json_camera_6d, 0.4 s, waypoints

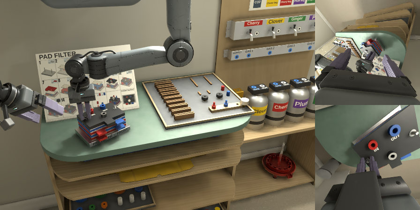R -281 41 1164, 1 86 51, 97 -14 21, 16. L -340 28 923, 50 38 78, -86 25 44, 94. Base. Camera 735, -1 -86 -51
{"right": {"position": [-0.281, 0.041, 1.164], "rotation": [-0.253, -0.491, 0.834, 0.967, -0.141, 0.210], "gripper": 0.016}, "left": {"position": [-0.340, 0.028, 0.923], "rotation": [0.029, 0.889, -0.456, -0.864, 0.252, 0.435], "gripper": 0.094}, "base": [0.000, 0.000, 0.000]}

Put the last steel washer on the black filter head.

{"right": {"position": [-0.281, 0.047, 1.168], "rotation": [-0.253, -0.491, 0.833, 0.967, -0.141, 0.211], "gripper": 0.031}, "left": {"position": [-0.340, 0.028, 0.923], "rotation": [0.029, 0.889, -0.456, -0.864, 0.252, 0.435], "gripper": 0.094}, "base": [0.000, 0.000, 0.000]}
